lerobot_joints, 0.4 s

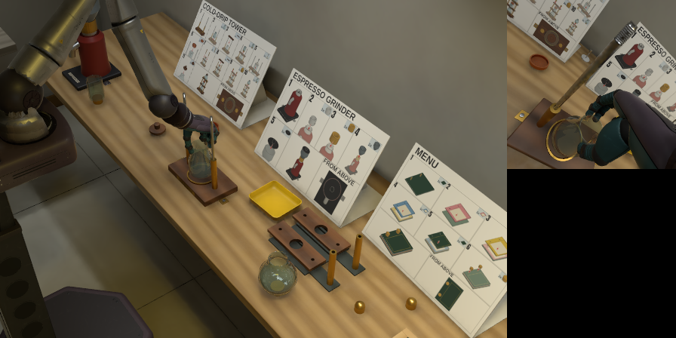R joints -15 60 -30 116 -36 -37 45, 515 -57 136, 0 0 -100, 100 0 0, 43, tips 15 16 124, 24 74 125, 6 74 126, -10 43 56, -22 42 51. Torso joints 824. Base. Camera -268 -1391 1377, 45 61 -65, 81 -59 0
{"j1.pos": -15.1, "j2.pos": 59.6, "j3.pos": -30.1, "j4.pos": 115.5, "j5.pos": -36.1, "j6.pos": -37.3, "j7.pos": 45.1, "grip.pos": 45, "thumb_x.pos": 14.6, "thumb_y.pos": 15.8, "thumb_z.pos": 124.4, "index_x.pos": 24.0, "index_y.pos": 74.1, "index_z.pos": 125.5, "middle_x.pos": 5.8, "middle_y.pos": 74.1, "middle_z.pos": 125.7, "ring_x.pos": -10.4, "ring_y.pos": 43.3, "ring_z.pos": 55.8, "little_x.pos": -22.2, "little_y.pos": 41.9, "little_z.pos": 50.7, "t1.pos": 824.2, "forward.pos": 0.0, "left.pos": 0.0, "turn_left.pos": 0.0}

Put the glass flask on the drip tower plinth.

{"j1.pos": -15.6, "j2.pos": 62.0, "j3.pos": -30.1, "j4.pos": 114.9, "j5.pos": -33.5, "j6.pos": -38.5, "j7.pos": 43.9, "grip.pos": 30, "thumb_x.pos": 16.1, "thumb_y.pos": 38.8, "thumb_z.pos": 119.5, "index_x.pos": 22.6, "index_y.pos": 62.8, "index_z.pos": 123.4, "middle_x.pos": 6.4, "middle_y.pos": 61.9, "middle_z.pos": 122.4, "ring_x.pos": -10.8, "ring_y.pos": 42.8, "ring_z.pos": 55.6, "little_x.pos": -21.4, "little_y.pos": 41.1, "little_z.pos": 51.2, "t1.pos": 824.2, "forward.pos": 0.1, "left.pos": 0.1, "turn_left.pos": 0.0}
